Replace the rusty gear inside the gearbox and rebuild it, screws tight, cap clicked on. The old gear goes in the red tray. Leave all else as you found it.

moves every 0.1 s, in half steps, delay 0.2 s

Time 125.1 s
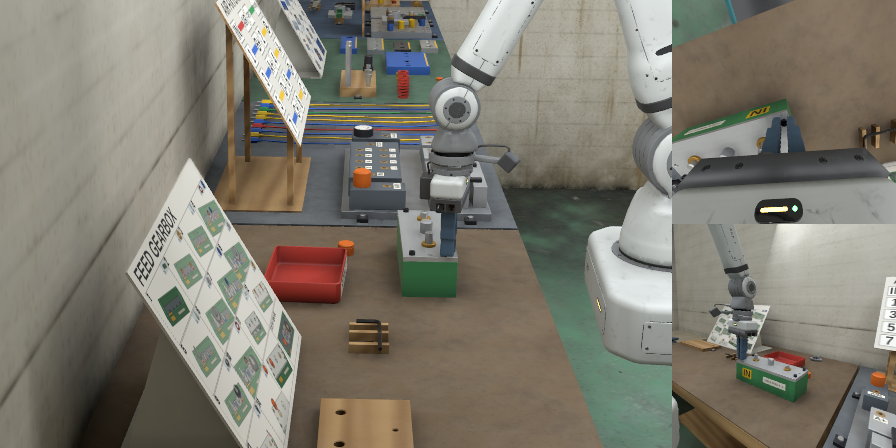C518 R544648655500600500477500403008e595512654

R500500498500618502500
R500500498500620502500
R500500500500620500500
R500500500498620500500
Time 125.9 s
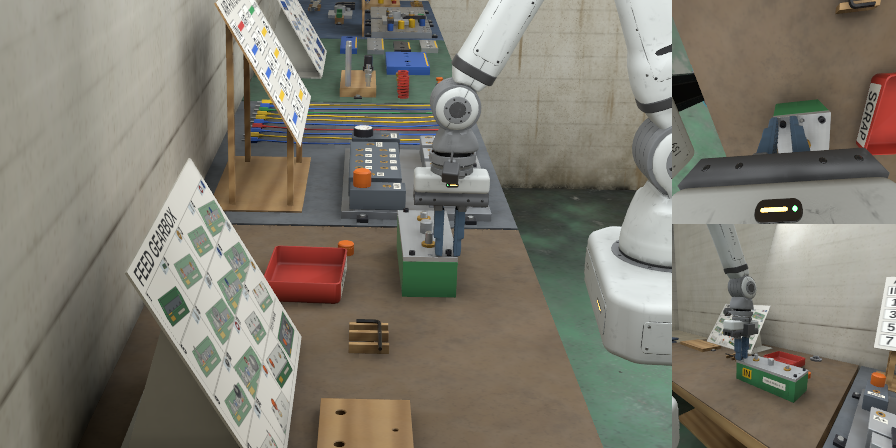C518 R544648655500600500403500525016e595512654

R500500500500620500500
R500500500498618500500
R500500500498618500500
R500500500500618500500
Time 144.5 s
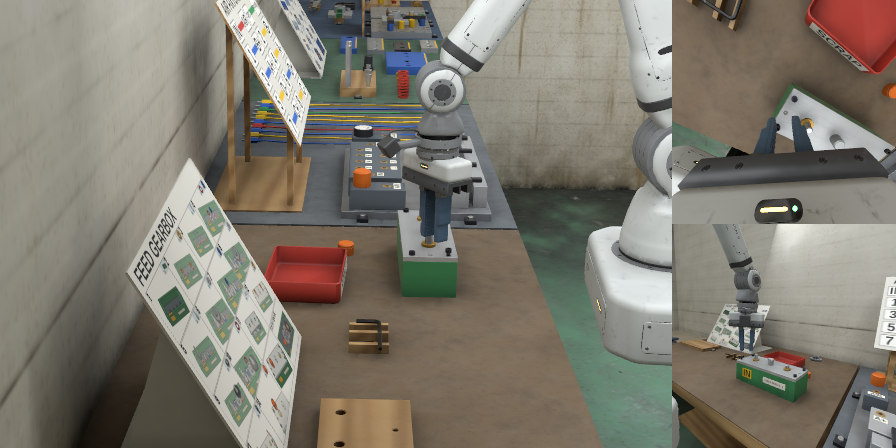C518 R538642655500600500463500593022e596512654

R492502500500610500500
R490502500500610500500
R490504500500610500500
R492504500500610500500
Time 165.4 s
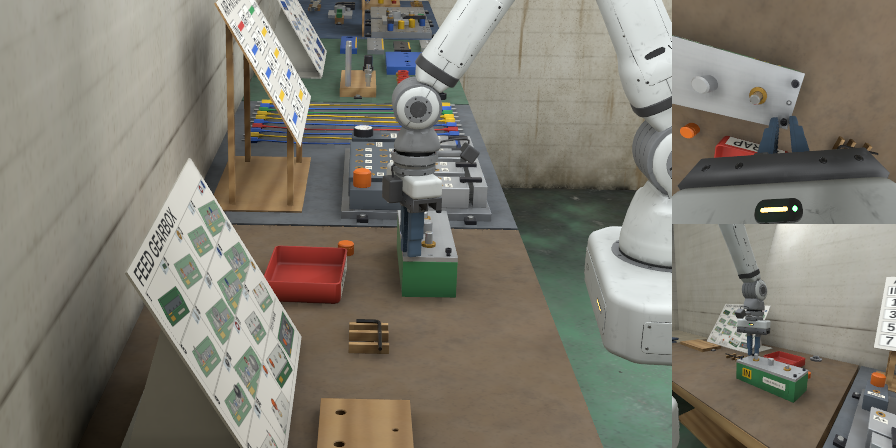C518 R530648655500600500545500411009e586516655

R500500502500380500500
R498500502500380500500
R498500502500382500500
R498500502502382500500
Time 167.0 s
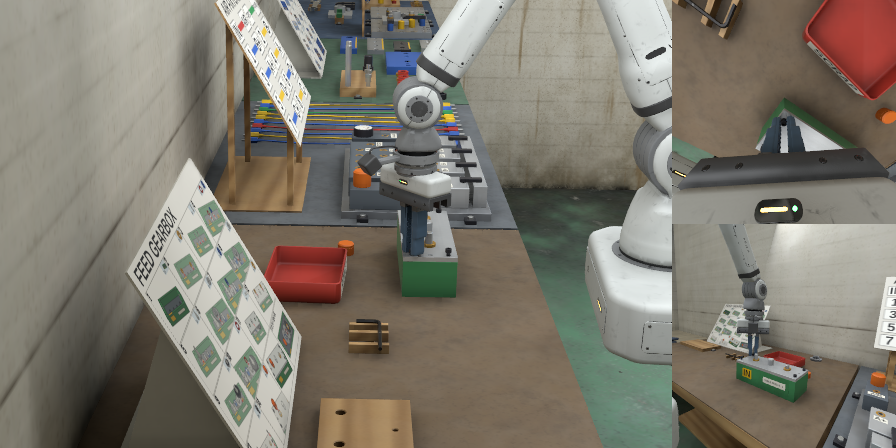C518 R530648656501600500421500561008e586516655

R496500496498380500500
R496500494498380502500
R498500496498382502500
R498500496500382500500
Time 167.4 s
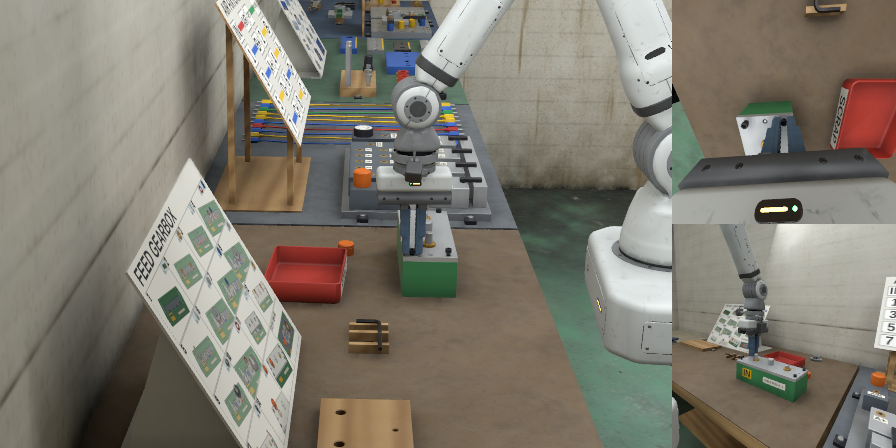C518 R530648656501600500403501476008e586516655

R498500496500382500500
R500500496498388500500
R500500496498430500500
hold
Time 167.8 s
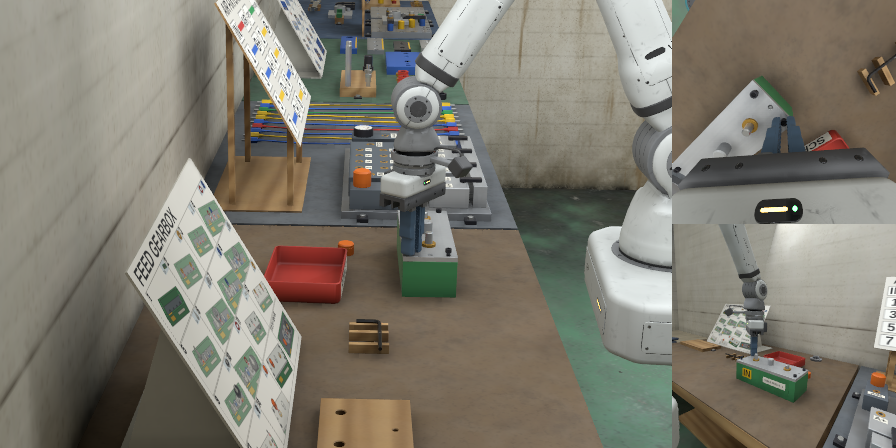C518 R530648656500600501457501410008e586516654

hold
R500500498500500500500
hold
hold
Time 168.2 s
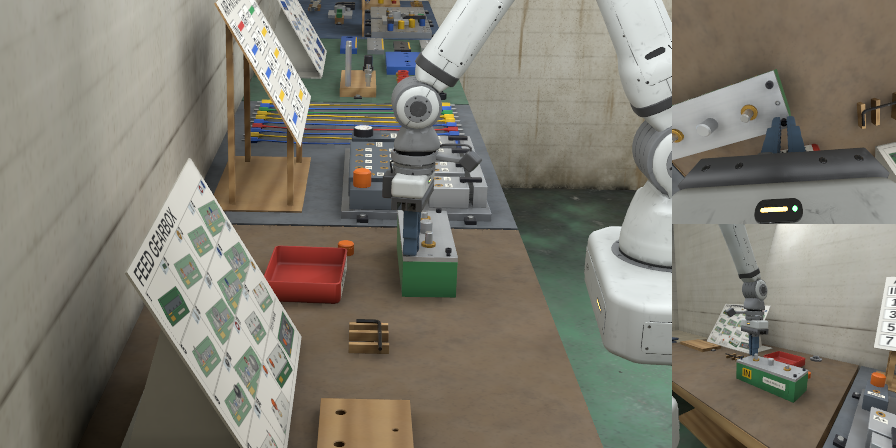C518 R530648656500600500476500403008e586516654

R500500498498550500510
R500500498498600500507
R500500498500620500500
R500500496500622500500
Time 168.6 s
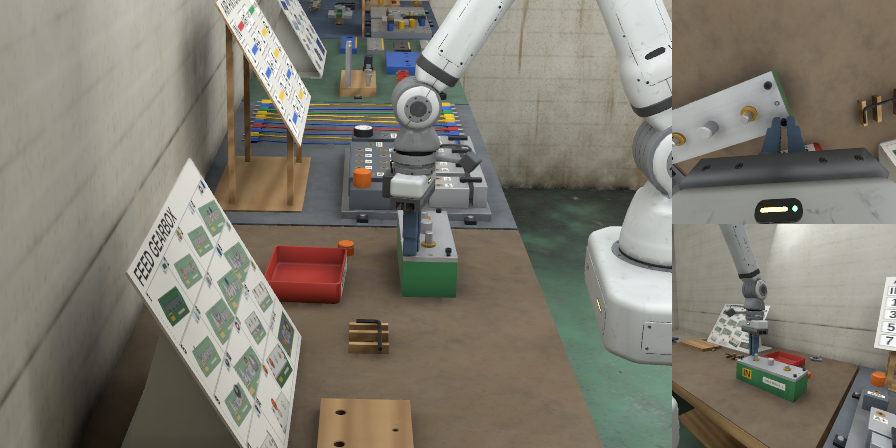C518 R530648656500600500453500412008e586516655

R500500498500620500500
R500498500500618500500
R500498500500618500500
R500500500500620500500
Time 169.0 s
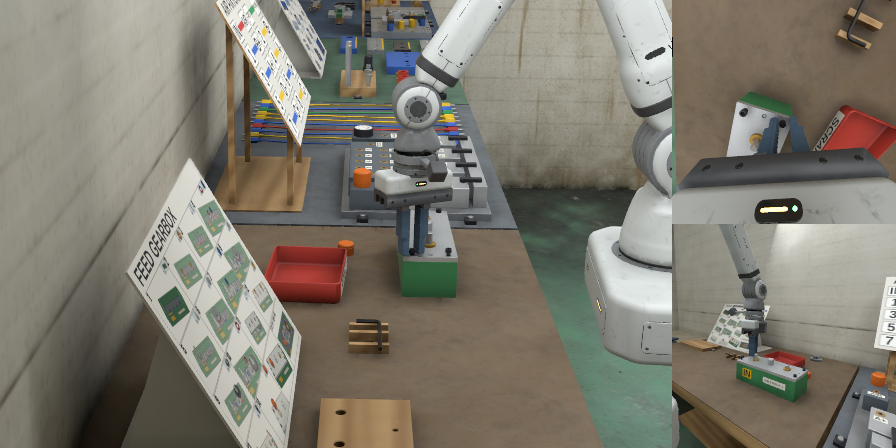C518 R530648655500600500402500482015e586516654

R500500502500620500500
R500500500500618500500
R500500500500618500500
R500500500500618500500
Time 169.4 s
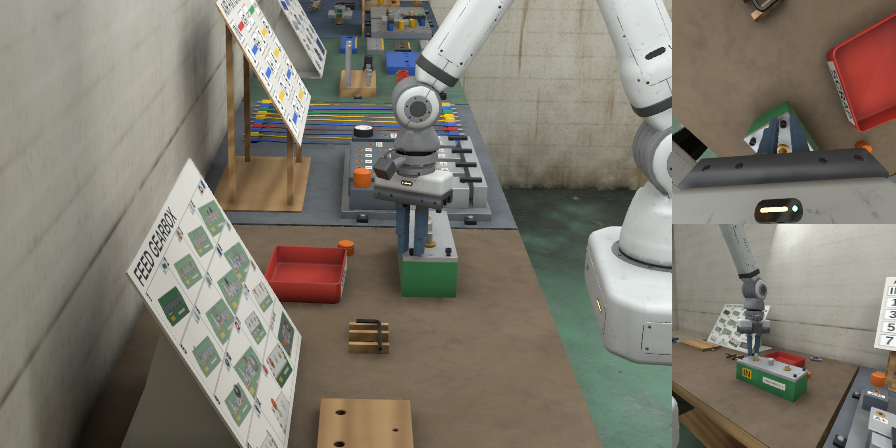C518 R530648655500600500425500566015e586516654

R500500500500618500500
R500500500500620500500
R500500500500620500500
R500500500500618500500
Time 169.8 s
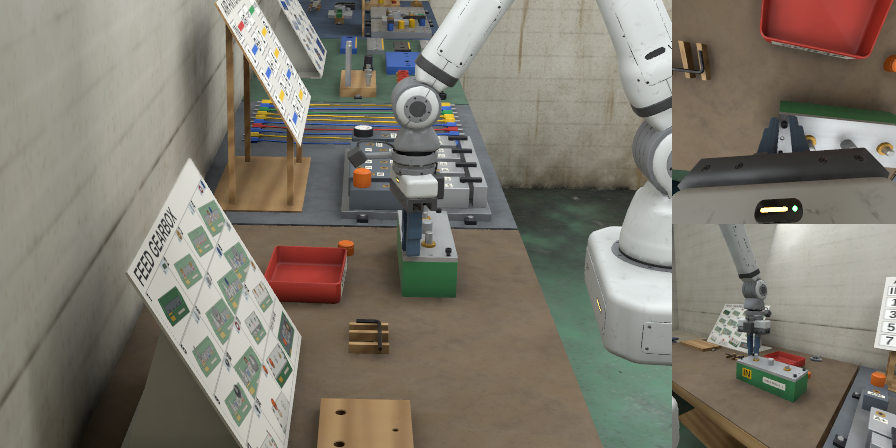C518 R530648655500600500504500600015e586516654

R502498500500618500500
R502498500500618502500
R500500500500618502500
R500500500500618500500
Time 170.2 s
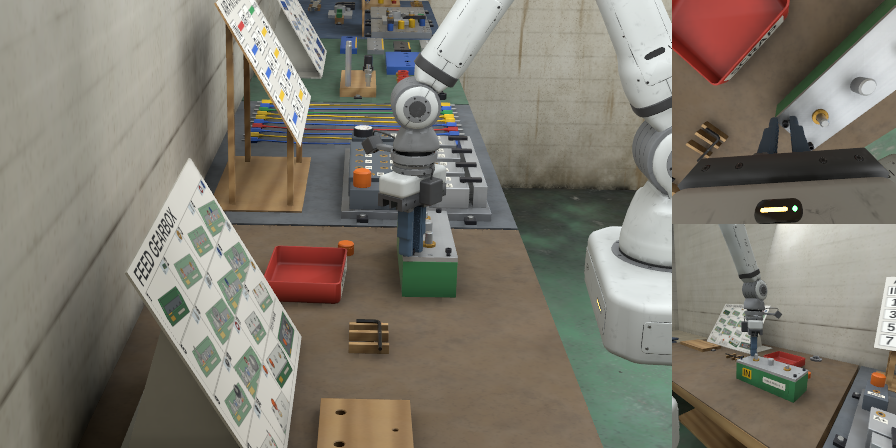C518 R530648655500600500581500559015e586515654

R500500500498620500500
R500500500500620500500
R500500500500618500500
R500500500500618500500
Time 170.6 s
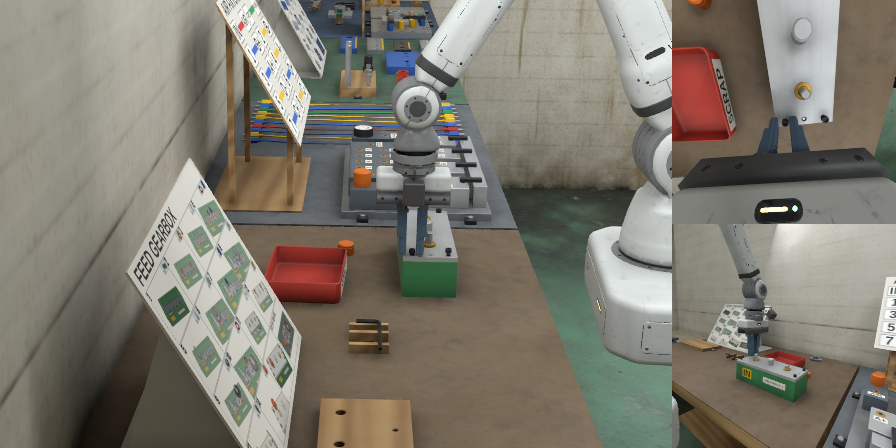C518 R530648655500600500596500473015e586516655

R500500500500618500500
R500498500500602500484
R500500500500520500500
R500500500500430500500
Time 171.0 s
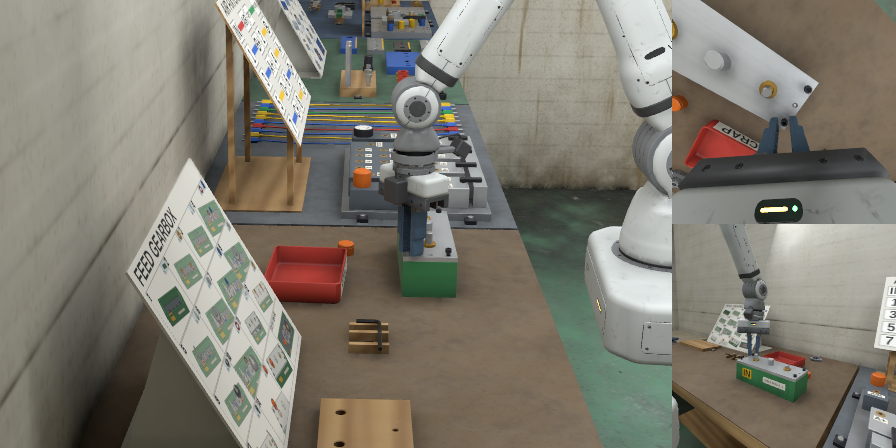C518 R530648655500600500541500409015e586516655

R500500500500388500500
R500498500500382502500
R500498502500382502500
R498498502500380500500
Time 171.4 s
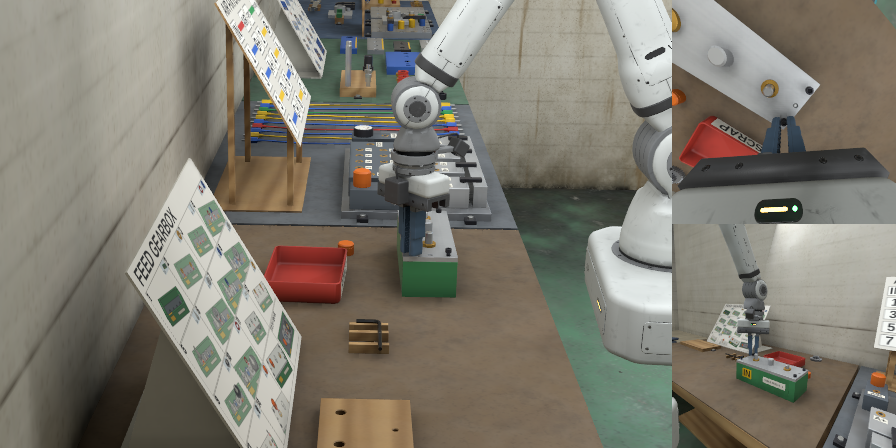C518 R530648655500600500579500439008e586516655

R498498502500380500500
R498498502500382500500
R496498502500382502500
R496500502500380502500
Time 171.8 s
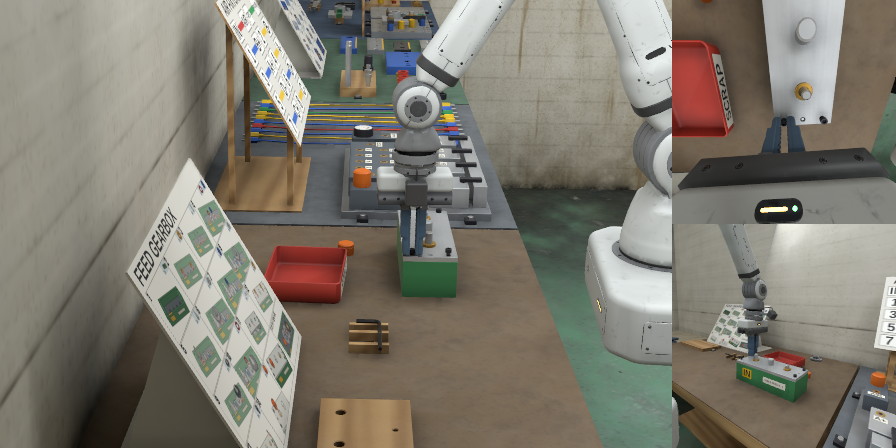C518 R530648655500600499597500523008e586516655

R494500502500380502500
R494498502500380502500
R494498500500380502500
R494498500500382502500
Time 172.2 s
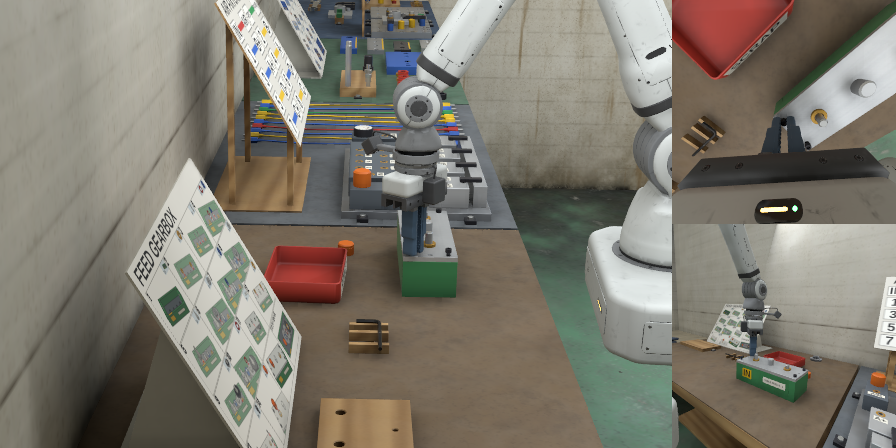C518 R531648655501600500542500591008e586516655

R494500500500382502500
R492500498500380502500
R494500498500380502500
R494500496498382502500
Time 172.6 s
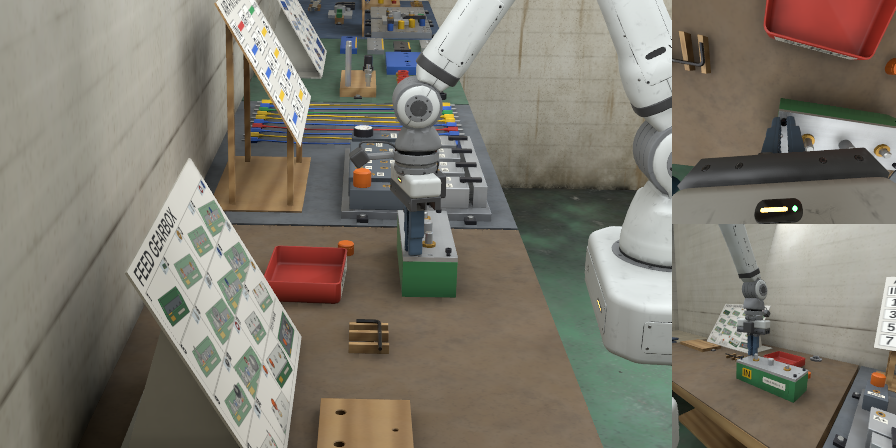C518 R531648656501600500456500590008e586516655

R494500496498382502500
R494498496498380502500
R496500496498380502500
R496500494498382502500
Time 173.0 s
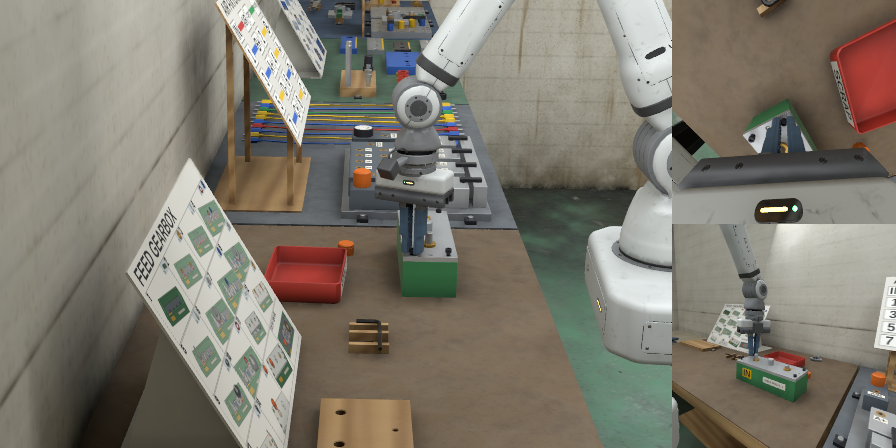C518 R530648656501600500402501522008e586516655

R498500494500382500500
R498500496500380500500
R498500496498380500500
R500498496498390500500
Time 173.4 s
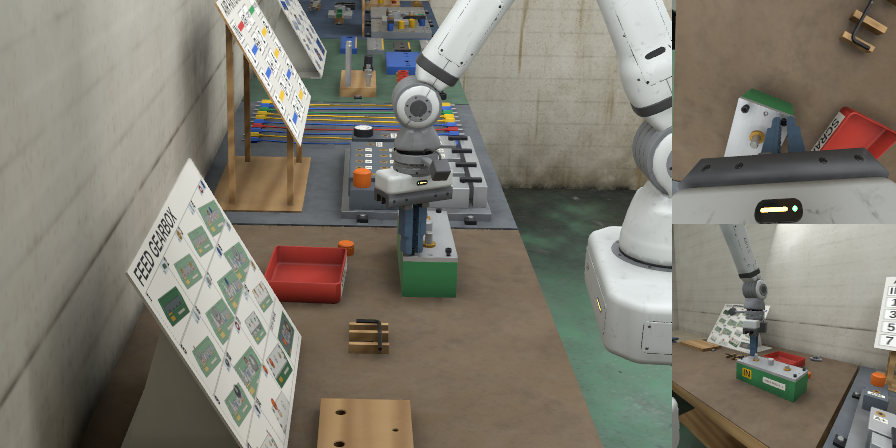C518 R530648656500600501422501437008e586516654

R500500496498430500500
hold
hold
hold
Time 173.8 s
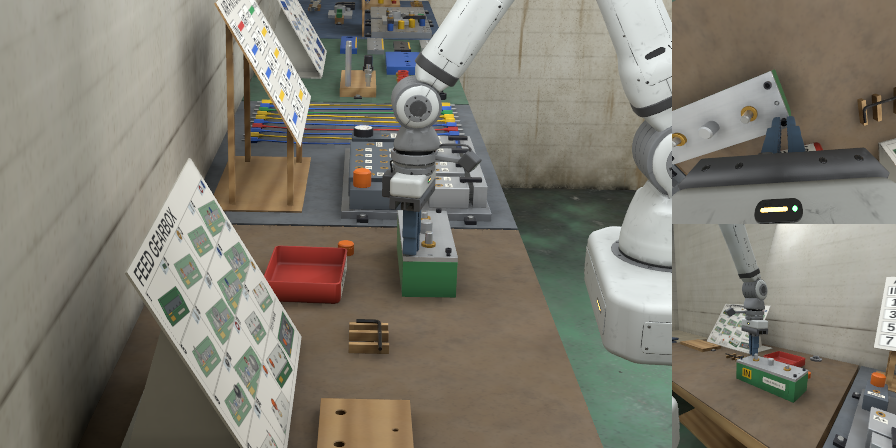C518 R530648656500600500476500403008e586516655

R500500498500550500510
R500500498500600500508
R500500498498618500500
R500500498498620500500
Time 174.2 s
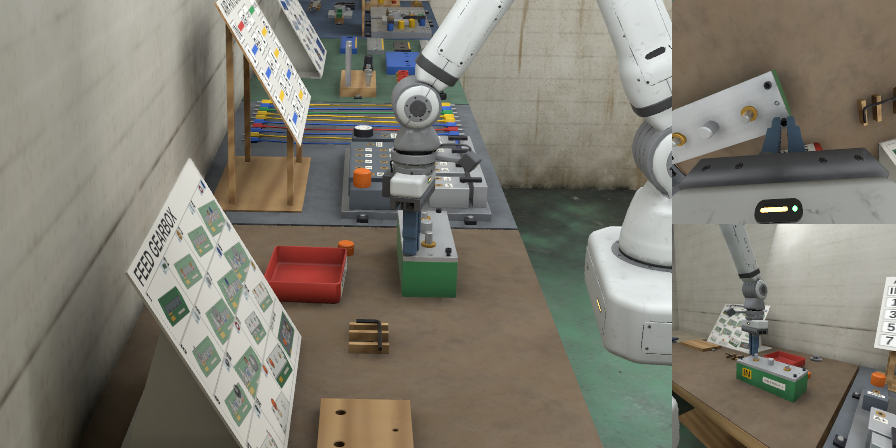C518 R530648656500600501453501412010e586516654

R500498500500620500500
R500498500500620500500
R500500500500618500500
R502500500500618500500
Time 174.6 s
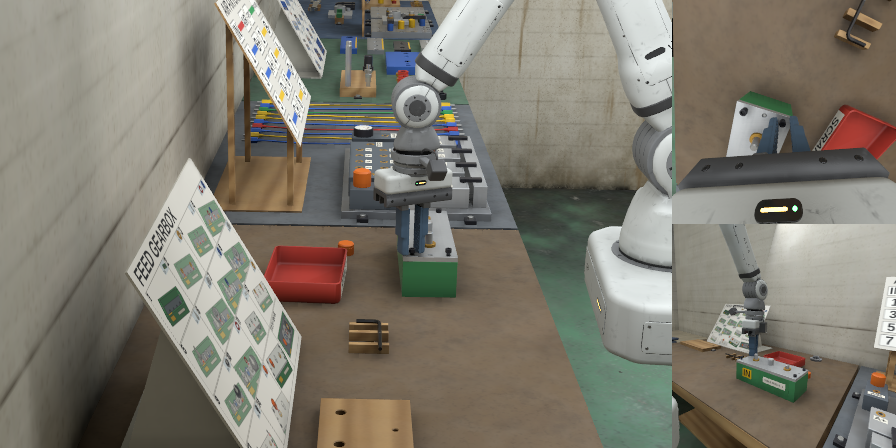C518 R530648655500600500402500482016e586515655

R500500500500618500500
R500500500500618500500
R500500500500620500500
R500500500500620500500
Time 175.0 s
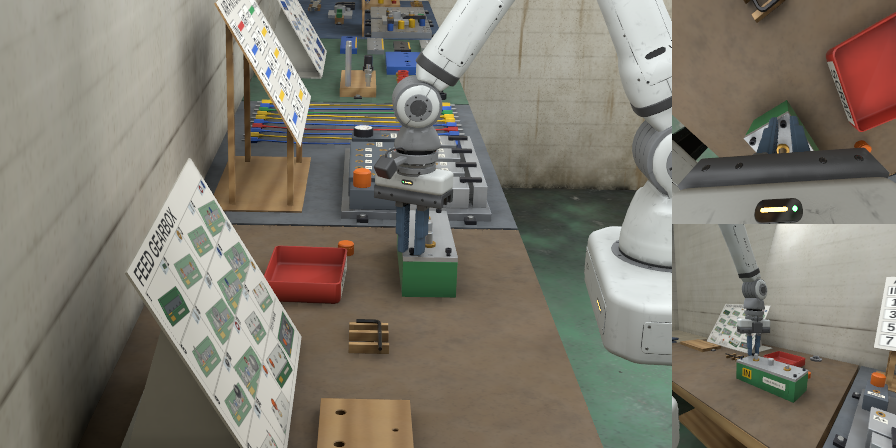C518 R530648655500600500424500565016e586515655

R500500500500618500500
R500500500500618500500
R500500500498618500500
R500498500498618500500
